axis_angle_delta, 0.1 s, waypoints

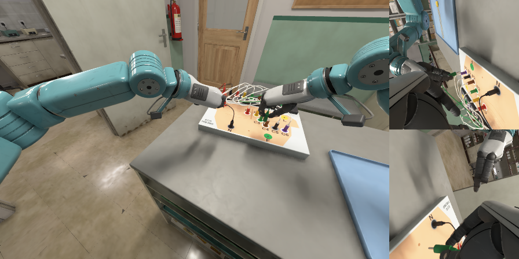R 541 -234 141, 42 -14 -90, 34 94 1, 0, tips 16 36 124, 17 57 125, 7 45 63. L 570 -60 171, 77 -32 -55, 38 92 1, 8, tips 15 -30 124, 15 -63 126, 7 -43 74. Base. Head 0 43. Camera 202 0 390, 73 0 -68, 0 -100 0

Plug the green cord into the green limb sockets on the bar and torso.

right position: 0.0 -4.0 -3.0; rotation: -0.45 -0.72 -0.53 3.9; gripper: 0.0; thumb: 0.2 1.4 -0.5; index: 0.2 -1.5 -0.6; middle: 0.0 -0.1 0.0
left position: 1.5 -2.5 -0.5; rotation: -0.07 -0.01 -1.00 3.4; gripper: 0.8; thumb: 0.0 0.0 0.0; index: 0.1 -0.1 0.0; middle: 0.0 0.0 0.0
base: 0.0 -0.1 0.0
head: 0.1 -0.1
